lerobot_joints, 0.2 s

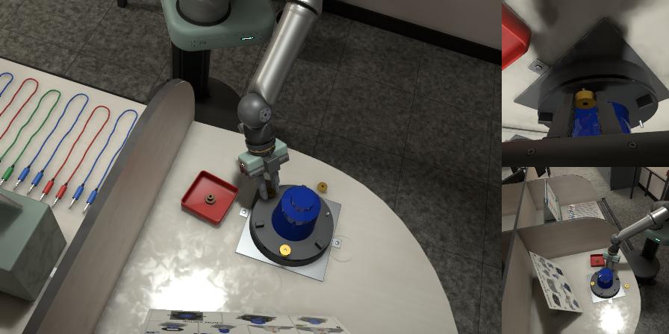R joints -38 55 -56 100 91 46 -82, 677 29 66, 47 16 -87, -31 95 0, 24. Torso joints 439. Base. Camera 1218 -300 1169, -47 23 -85, 25 96 12
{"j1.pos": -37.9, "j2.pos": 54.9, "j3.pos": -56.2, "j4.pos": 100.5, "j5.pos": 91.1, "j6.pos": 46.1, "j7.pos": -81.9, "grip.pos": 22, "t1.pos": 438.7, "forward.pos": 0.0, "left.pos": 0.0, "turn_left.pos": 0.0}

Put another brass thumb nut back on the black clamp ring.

{"j1.pos": -39.2, "j2.pos": 55.3, "j3.pos": -56.5, "j4.pos": 101.1, "j5.pos": 91.6, "j6.pos": 43.6, "j7.pos": -78.7, "grip.pos": 0, "t1.pos": 438.7, "forward.pos": 0.0, "left.pos": 0.0, "turn_left.pos": 0.0}
